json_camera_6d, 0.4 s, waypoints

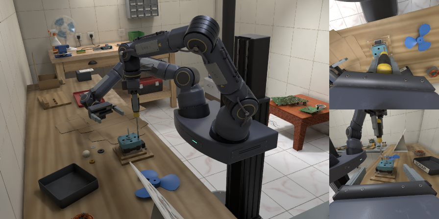R -250 33 1291, 65 33 -69, -76 28 -58, 110. L -117 -13 1125, 5 92 38, 13 37 -92, 29. Base. Camera 640, -5 -92 -38
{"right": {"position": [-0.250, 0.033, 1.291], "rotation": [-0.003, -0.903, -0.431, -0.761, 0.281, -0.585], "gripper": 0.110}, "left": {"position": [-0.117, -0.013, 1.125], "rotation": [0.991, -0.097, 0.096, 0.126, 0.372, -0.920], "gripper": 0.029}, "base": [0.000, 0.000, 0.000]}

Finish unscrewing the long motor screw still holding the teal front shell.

{"right": {"position": [-0.250, 0.033, 1.291], "rotation": [-0.003, -0.903, -0.431, -0.761, 0.281, -0.585], "gripper": 0.110}, "left": {"position": [-0.118, -0.012, 1.127], "rotation": [0.463, -0.360, 0.810, 0.885, 0.132, -0.447], "gripper": 0.000}, "base": [0.000, 0.000, 0.000]}
